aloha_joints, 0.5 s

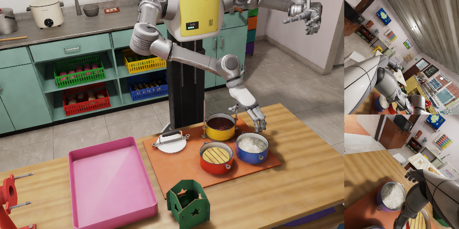R joints 81 41 -93 95 48 -53 75, 739 -56 155, -1 -1 -100, 97 25 -1, 104, tips 6 -33 119, 25 135 119, 6 135 120, -11 136 116. L joints 10 73 -4 133 75 -15 92, 566 248 448, 13 -99 -4, -99 -13 -6, 104, tips 9 10 133, 25 -112 135, 7 -113 135, -11 -113 131. Torso joints 764. Base. Camera 1574 -606 888, -78 23 -58, 32 95 -5
[0.170, 1.278, -0.070, 2.327, 1.312, -0.262, 1.600, 1.00, 0.009, 0.010, 0.133, 0.025, -0.112, 0.135, 0.007, -0.113, 0.135, -0.011, -0.113, 0.131, 1.407, 0.718, -1.615, 1.657, 0.837, -0.917, 1.314, 1.00, 0.006, -0.033, 0.119, 0.025, 0.135, 0.119, 0.006, 0.135, 0.120, -0.011, 0.136, 0.116, 0.764, 0.000, 0.000, 0.000]

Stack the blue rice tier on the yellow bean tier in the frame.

[0.168, 1.277, -0.073, 2.326, 1.313, -0.258, 1.596, 1.00, 0.009, 0.010, 0.133, 0.025, -0.112, 0.135, 0.007, -0.113, 0.135, -0.011, -0.113, 0.131, 1.450, 0.665, -1.686, 1.456, 1.126, -0.600, 0.794, 1.00, 0.006, -0.033, 0.118, 0.025, 0.135, 0.119, 0.006, 0.135, 0.120, -0.011, 0.136, 0.116, 0.766, 0.000, 0.000, 0.000]
